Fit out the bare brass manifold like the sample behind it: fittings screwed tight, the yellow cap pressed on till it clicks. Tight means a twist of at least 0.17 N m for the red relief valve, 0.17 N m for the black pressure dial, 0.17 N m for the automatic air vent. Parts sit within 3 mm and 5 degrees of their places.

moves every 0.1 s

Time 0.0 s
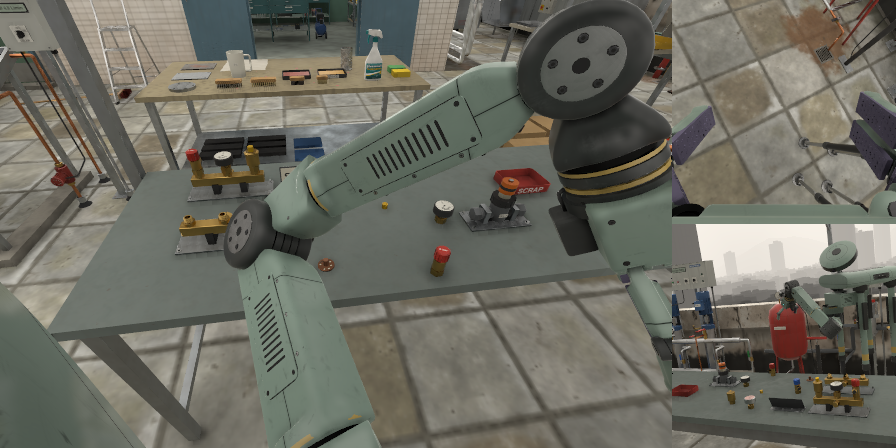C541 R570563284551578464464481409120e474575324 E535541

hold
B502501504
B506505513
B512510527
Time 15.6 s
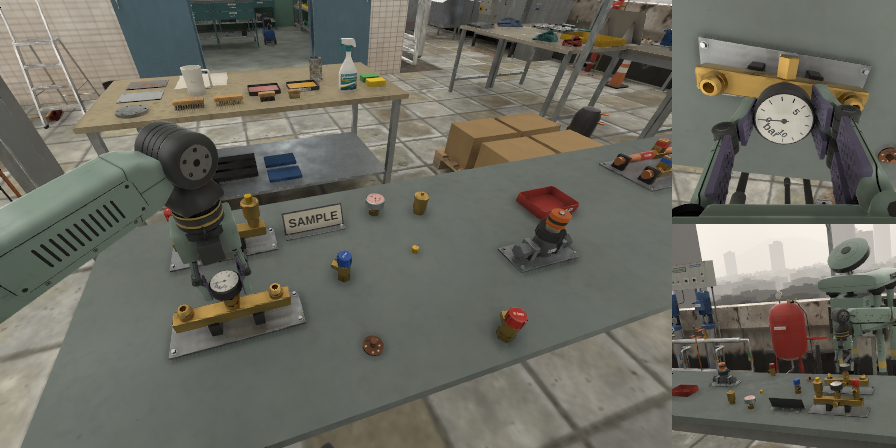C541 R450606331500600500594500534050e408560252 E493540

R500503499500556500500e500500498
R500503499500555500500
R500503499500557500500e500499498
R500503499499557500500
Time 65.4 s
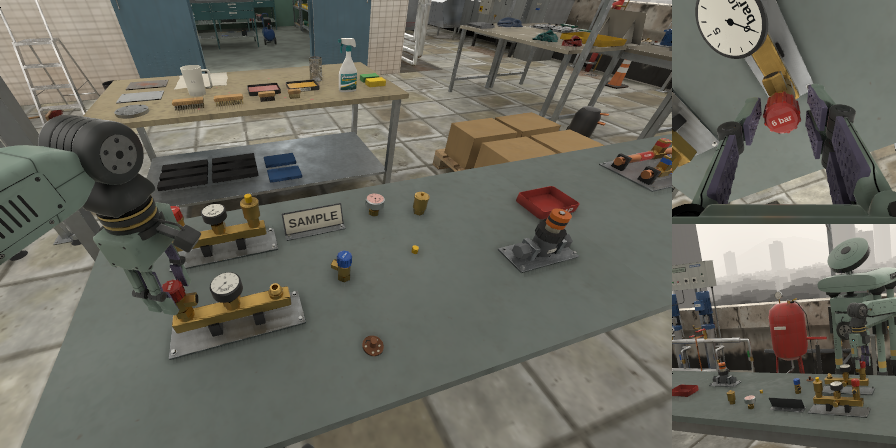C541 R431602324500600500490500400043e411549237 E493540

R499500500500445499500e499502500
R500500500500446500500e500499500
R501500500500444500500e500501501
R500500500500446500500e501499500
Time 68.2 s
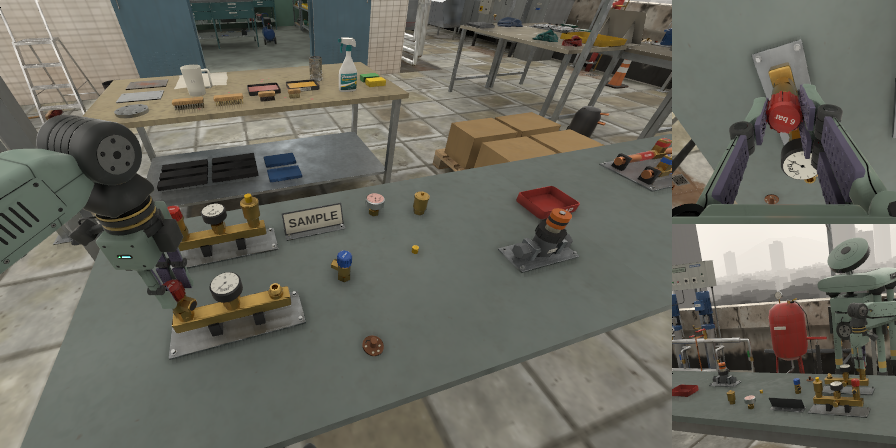C541 R431602324500600500498500600028e409556238 E493540

R500500499500554500500e498506500
R501500499500554500500
R501500499500553500500e501497499
R501500499500554500500
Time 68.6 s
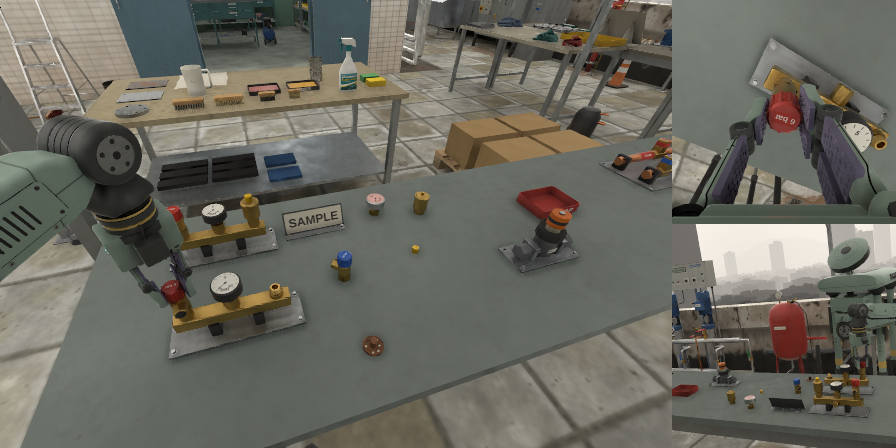C541 R431602325500600500576500565028e408558238 E493540

R501500499500554500500e500499499
R501500499500554500500e501497500
R501500498500553501500e500501500
R501500498500553501500e501498499
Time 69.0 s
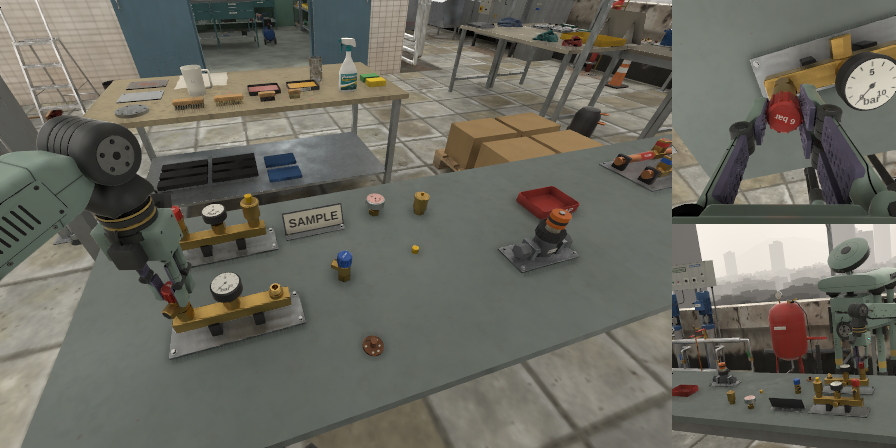C541 R431602325500600501600500492028e408558238 E493540

R501500498499554501500
R501500498499554501500e501497500
R501500498500554501500e501498501
R501500498500554501500e501497499
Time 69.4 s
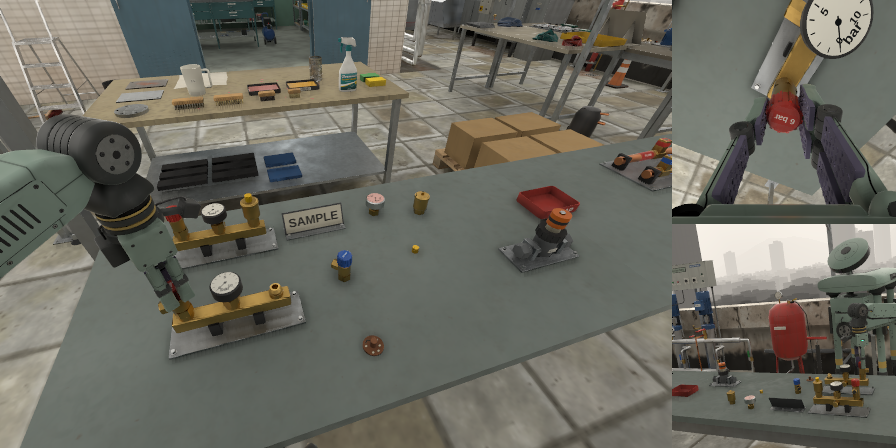C541 R431602325500600500565500424028e408558238 E493540

R501500498500554500500e501497499
R501500498500553500500e499503499
R501500498500554500500e500500499
R501500498500554500500
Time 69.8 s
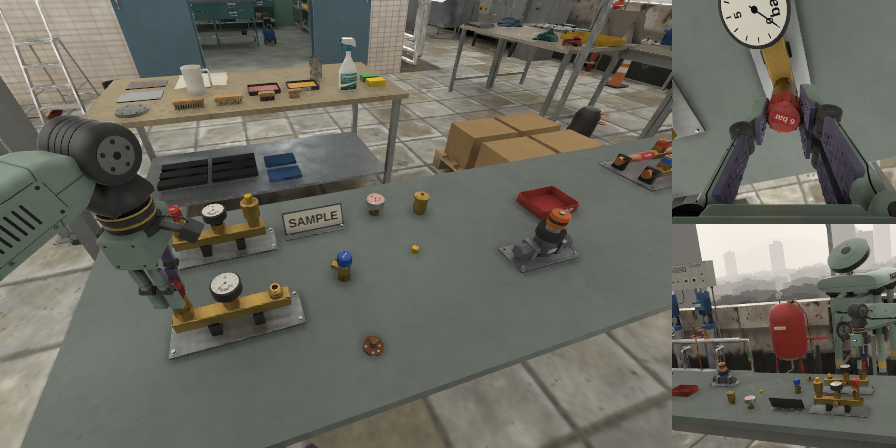C541 R431602325500600500492500400028e408558239 E493540

R501500498500548500500e501497498
R501500498500543500500e502494497
R500500498500537500500
R500500498500533500500
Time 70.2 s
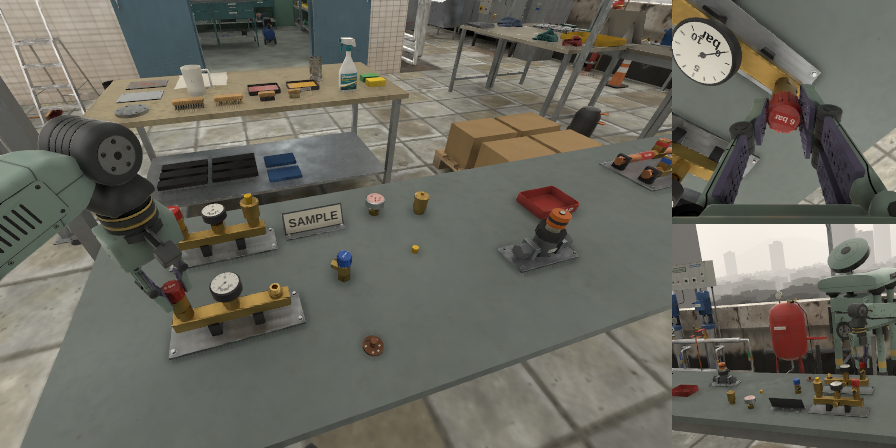C541 R431602325500600500435500424028e408558239 E493540

R500500498500529500500e501496498
R500500498500527500500e503490497
R500500498500523500500
R500500498499519500500
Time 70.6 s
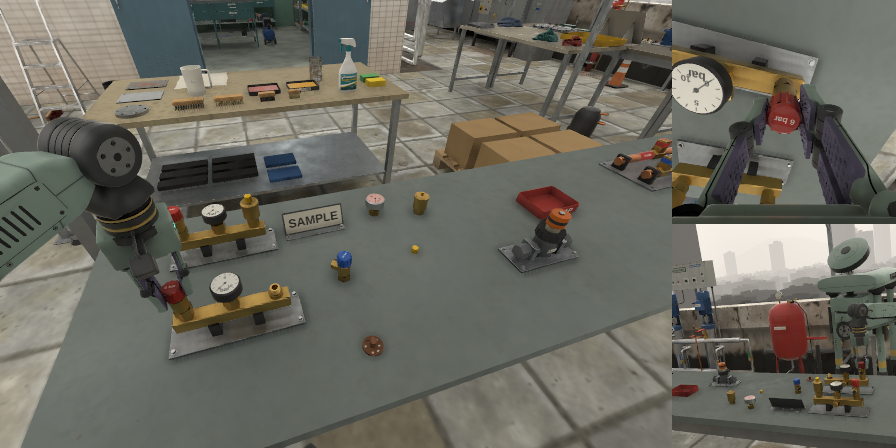C541 R431602325500600501413500450029e408557238 E493540

R500500499499512500500
hold
hold
R500500500500500500500
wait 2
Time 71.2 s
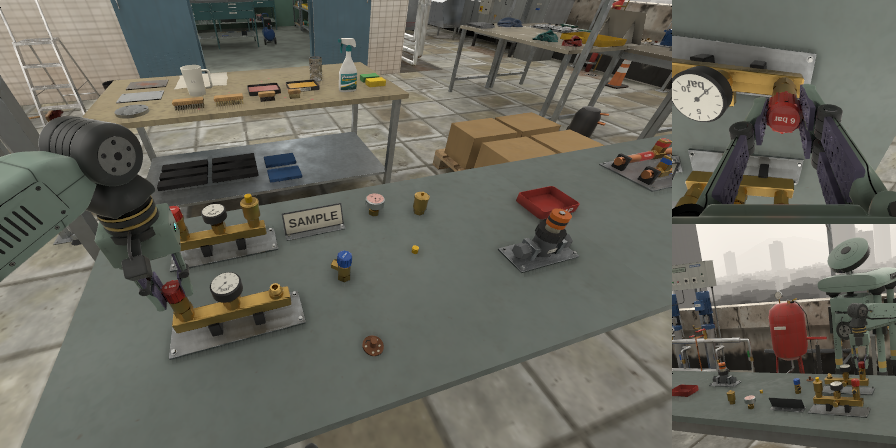C541 R431602325500600500408500460028e408558239 E493540

hold
R500500500500500500525
hold
hold
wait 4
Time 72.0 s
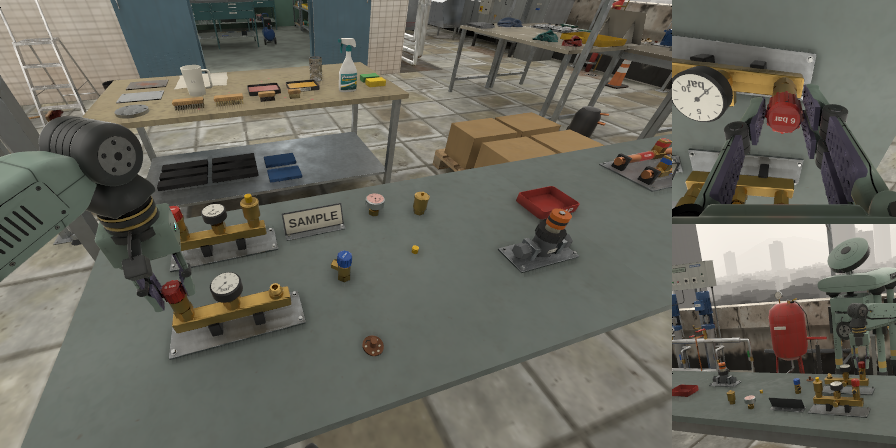C541 R431602325500600500408500460039e408558239 E493540

hold
hold
hold
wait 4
R500500500500502500500
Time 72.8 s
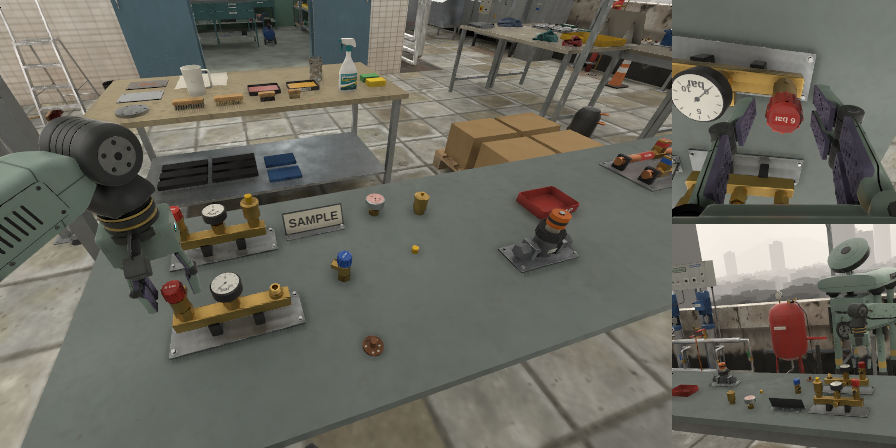C541 R431602325500600500408500460053e408558239 E493540

R499500500
R499500500500501500500
R500500500
hold
hold
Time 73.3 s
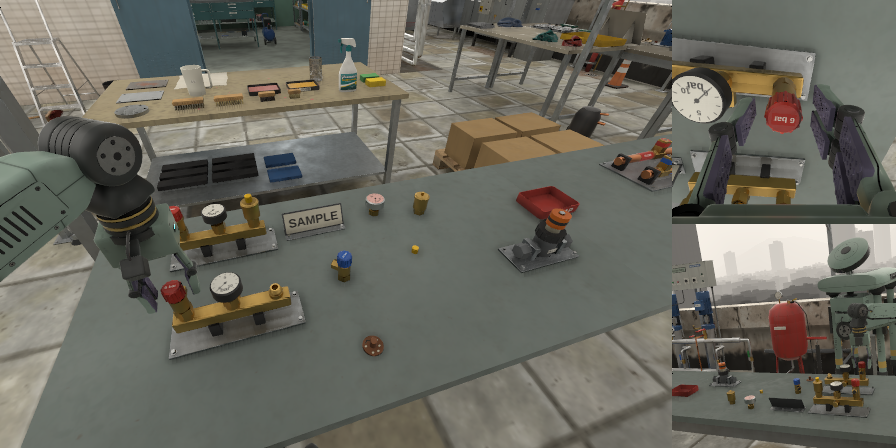C541 R431602325500600500407500462053e408558239 E493540

R500493500
R500483499
R503472501
R507465504500500500521
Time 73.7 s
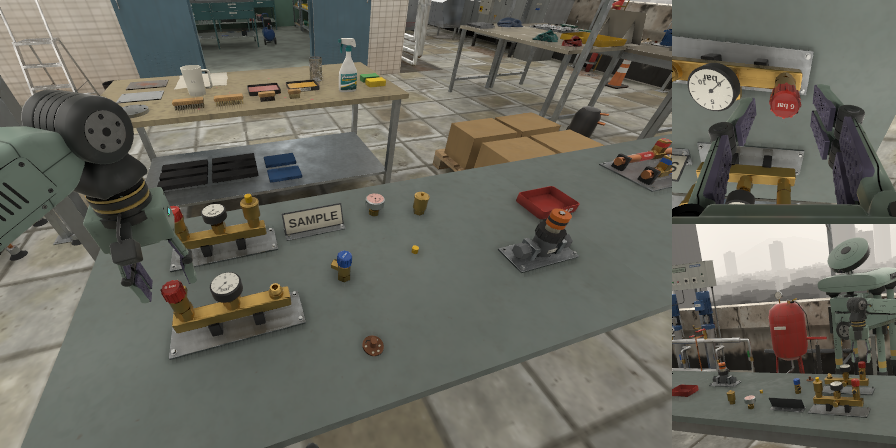C541 R432593325500600500407500462053e409555240 E493540

R514466511502498501500
R520471517506494502500
R526477523514486502500
R529483525521479502500
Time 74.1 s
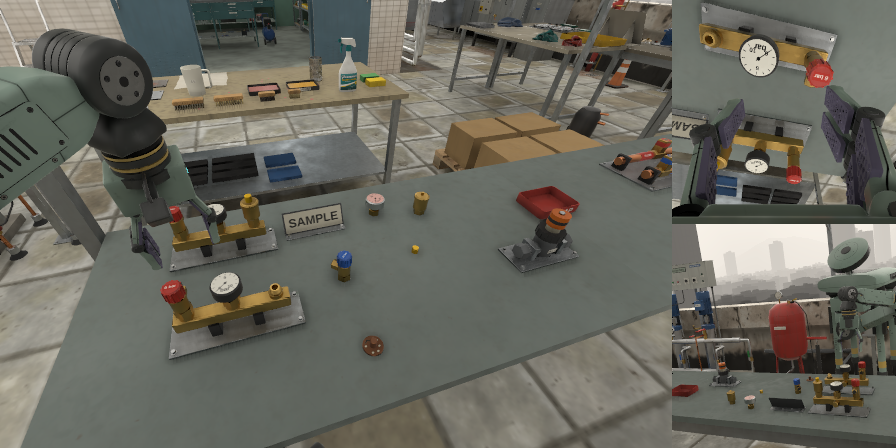C541 R439582331497599510412503453074e411548244 E493540

R530488527525476500500e500500496
R531491527526476498500e498505500
R531494528527477496500e499503501
R532494528527478495500e496509510
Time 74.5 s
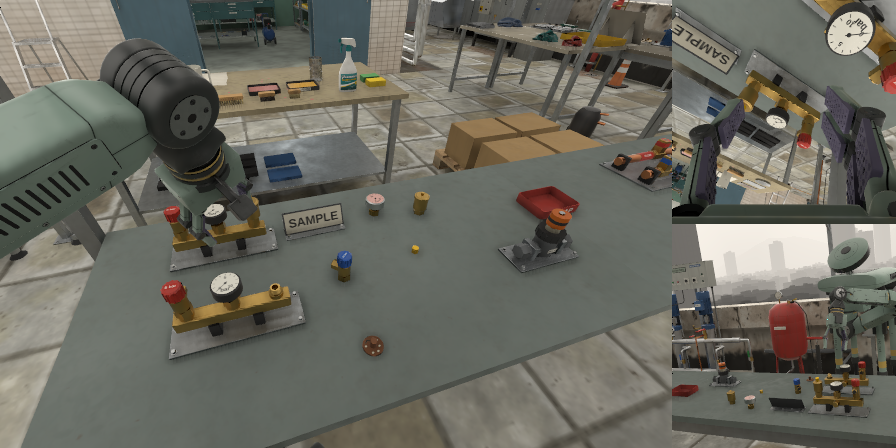C541 R454578345487587548437530428074e412547243 E493540

R530494526528479492500e495513513
R528495525528480490500e498506512
R521496518522486492500
R516497512515492495500
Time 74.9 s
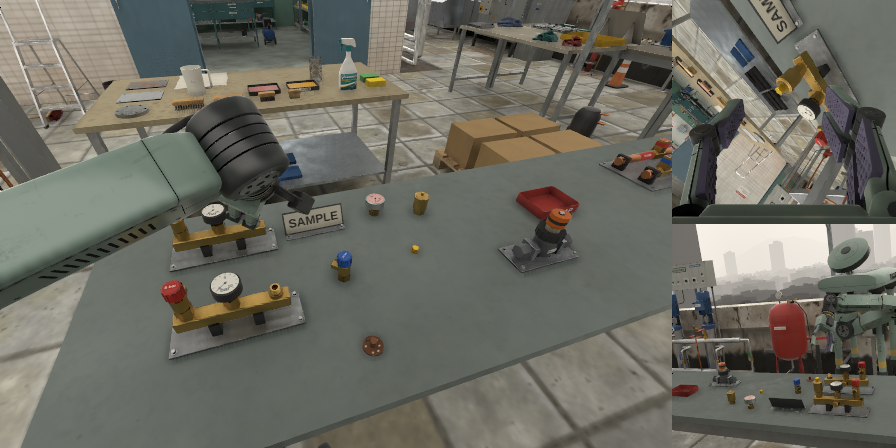C541 R465576354481567572460562432074e411549249 E493540

R508499507508496497500
hold
hold
hold
hold
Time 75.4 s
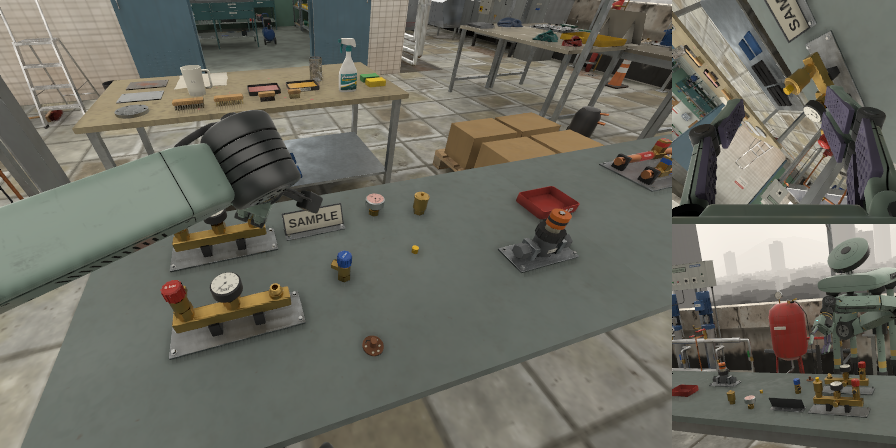C541 R467575355481564574463565434074e411549250 E493540

hold
B501497500
B503491501
B506483501
B509476501
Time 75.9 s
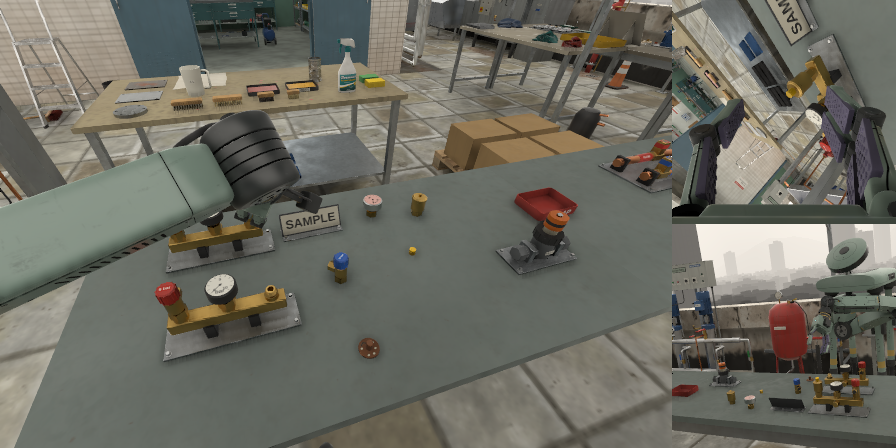C541 R467575355481564574463565434074e412549251 E493540

B511471502
B513466503
B514463502
B515461502
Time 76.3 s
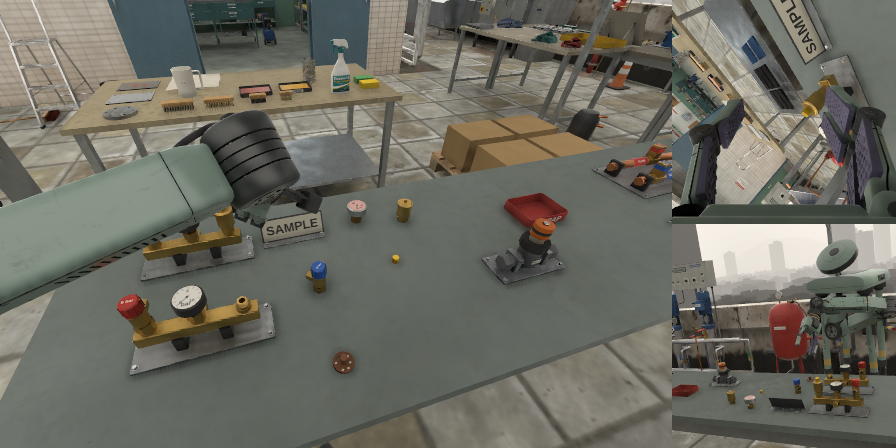C541 R467575355481564574463565434074e411549250 E493540

B515461502
B514462503
B513466502
B511470502
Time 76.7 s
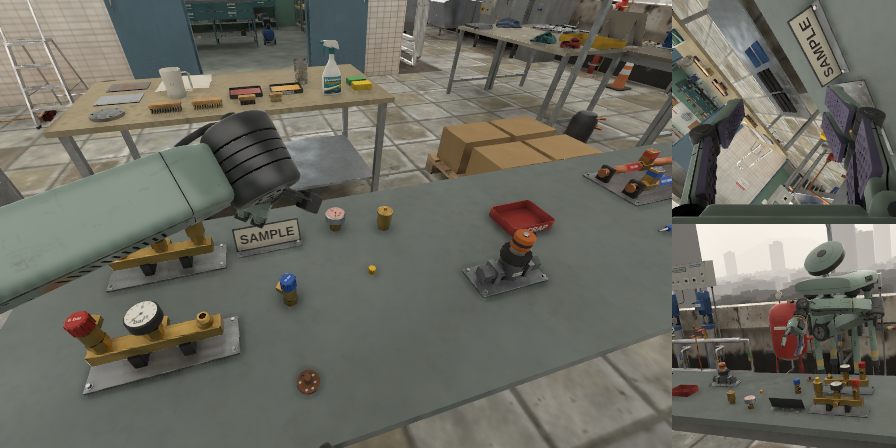C541 R467575355481564574463565434074e411549250 E493540

B509476502
B507483501
B504490500
hold
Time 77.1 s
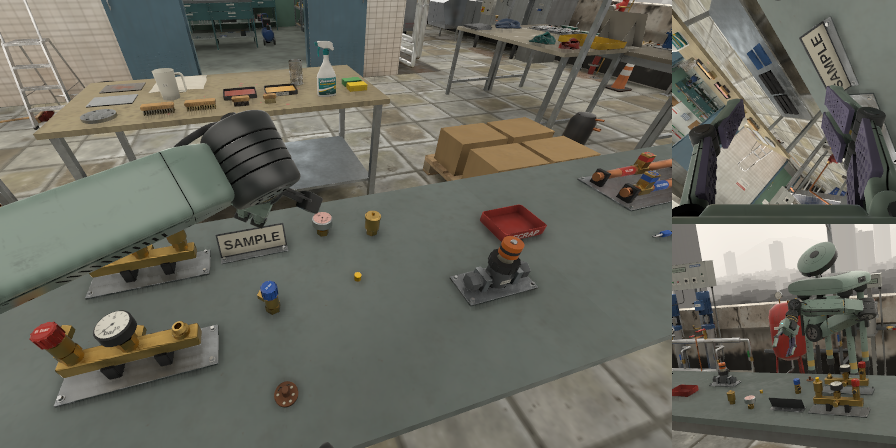C541 R467576355481564574463565434074e411549250 E493540

hold
hold
hold
hold
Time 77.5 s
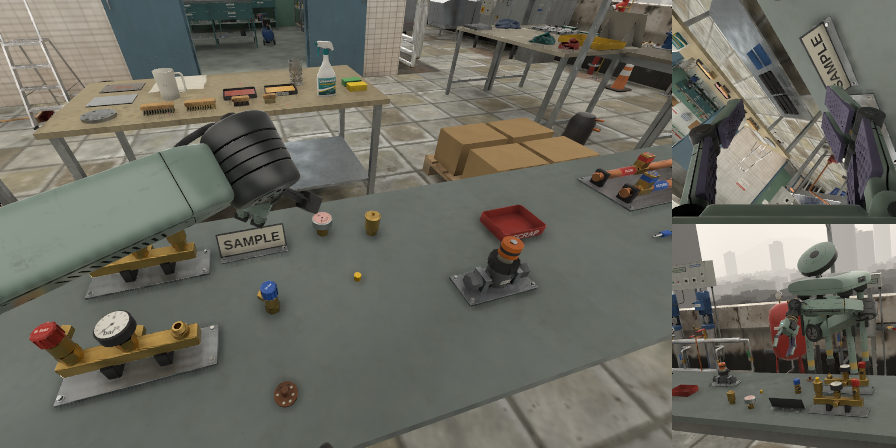C541 R467576355481564574463565434074e411549250 E493540

hold
hold
R500491500501497495497
R503482501502493489500
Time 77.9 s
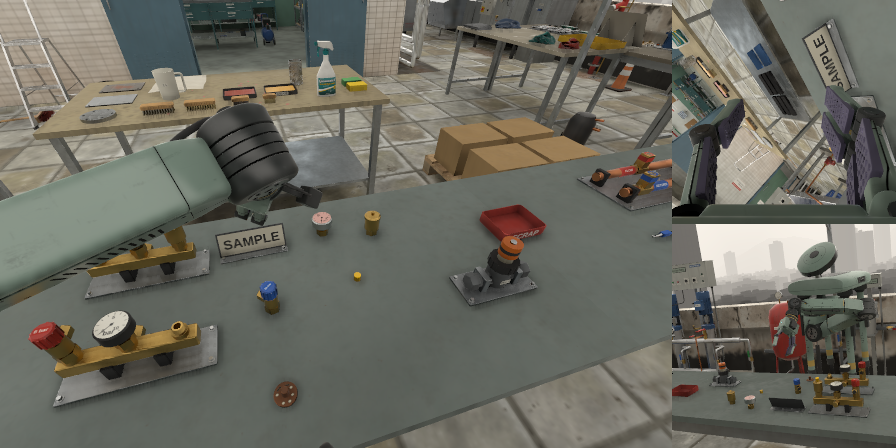C541 R467573355482565574469568433073e411549250 E493540

R515482506504487479500
R531487512505481470500
R543493518505479467500e509497545
R550499520505479466500e512508558
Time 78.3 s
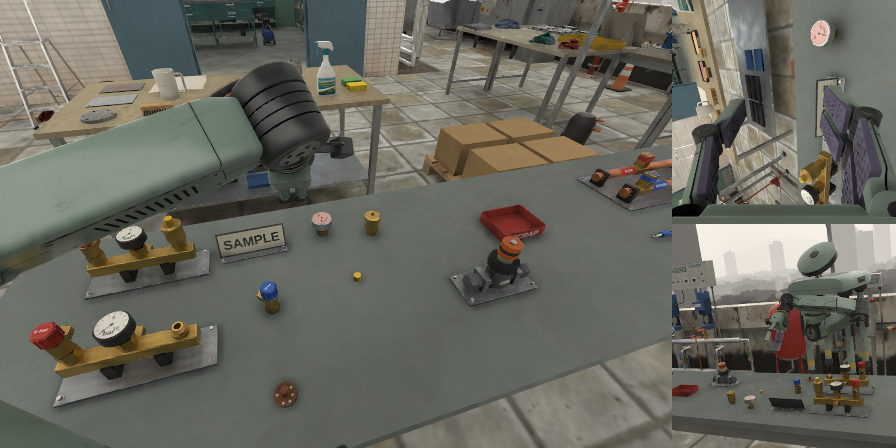C541 R481568361490566575519575436071e414547263 E493540

R553508521504478465500e515510558
R552516521503477465500e518507552
R547526518502477465500e516513545
R541535516501478465500
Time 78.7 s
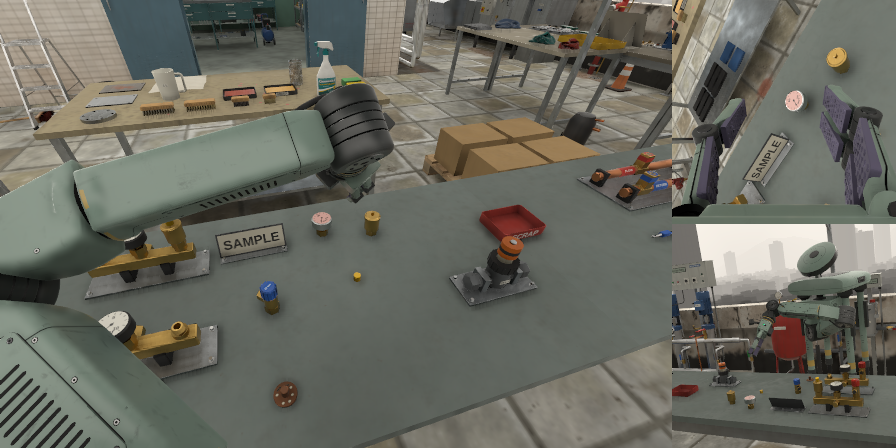C541 R503577369499566575573552455071e421552286 E493540

R534542514501479465500
R529544511500479465500
R522540508499478465500
R516532506498479467500
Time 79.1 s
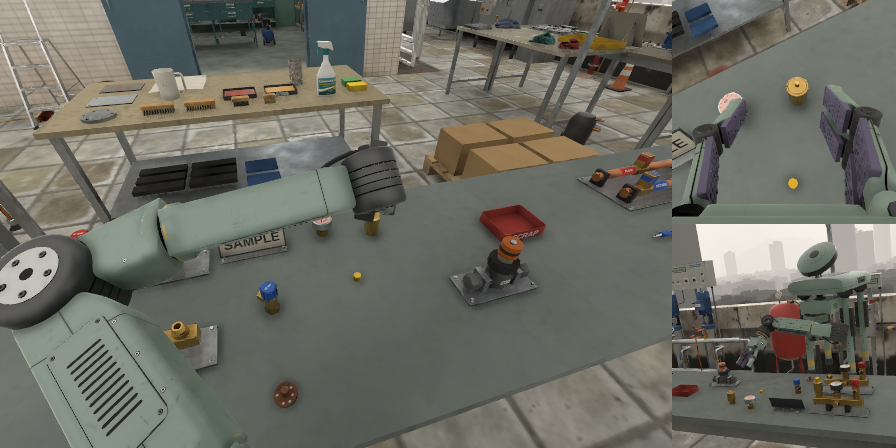C541 R514594374508565576598506484071e425568299 E493540

R511523504498485475500
R508516502498491484500
R504508501499496492500
hold
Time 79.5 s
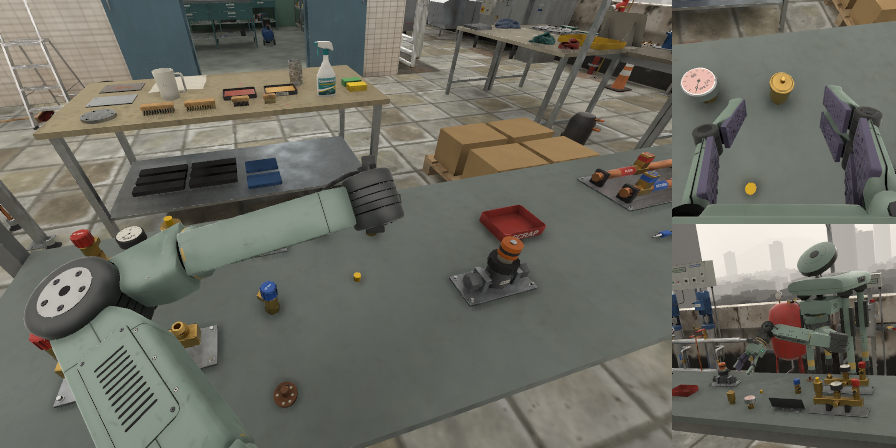C541 R517600375513564575599485496071e426580301 E493540

hold
hold
hold
R501504508496498498500
R502509516491494496500
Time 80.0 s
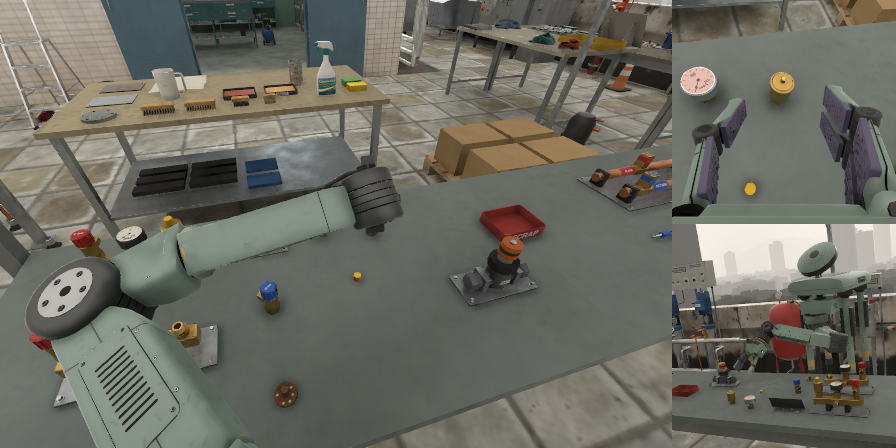C541 R517601376513566574599483498071e426580302 E493540

R503512519484489493500
R504512518477484490500
R503512518474480489500
R503512519474479491500
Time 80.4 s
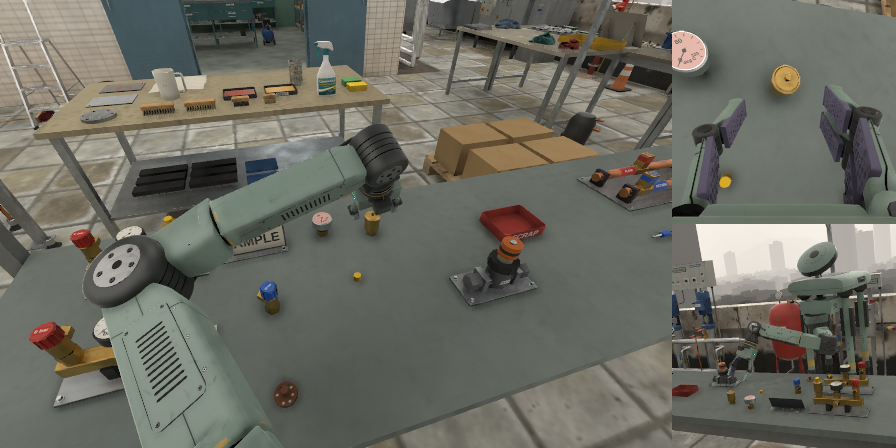C541 R519606384509584553593474526071e436580312 E493540

R503512519474478494500
R504512518475477496500
R503512519476476498500
R503512519477477499500e545484522
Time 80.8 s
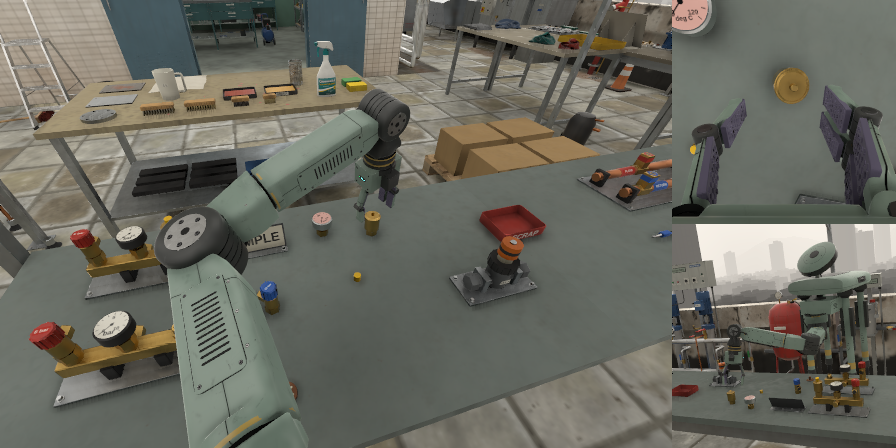C541 R520611393503598518575486564071e454577324 E493540

R502508514483483501500e534484513
R500504510490489501500e525486509
R500502506496494501500
hold
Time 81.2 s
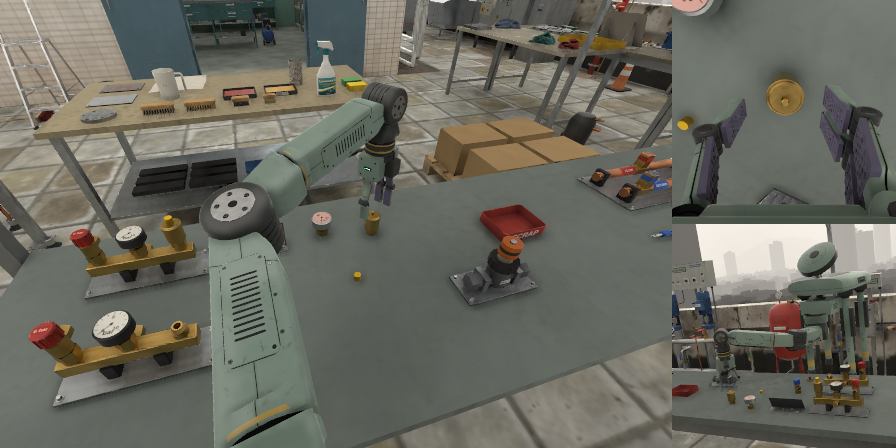C541 R521614397500600499562500579071e466571328 E493540

hold
hold
hold
hold
R499501501
